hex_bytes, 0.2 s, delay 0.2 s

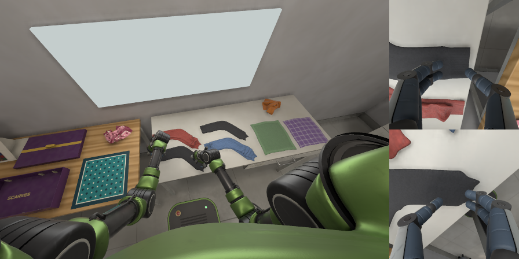R 29 906 309, 0 100 0, 84 0 -54, 42, tips 0 -30 145, 12 29 146, -12 29 147. L -259 906 370, 0 100 0, -98 0 -18, 42, tips 0 30 145, 12 -29 146, -12 -29 147. Base. Head -11 57. Camera 1750, 0 84 54, 100 0 0

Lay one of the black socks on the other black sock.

80480984F800800800AB48008008008008008008008008008027F884F800800800ABE800800800800800800800800800800800800800800
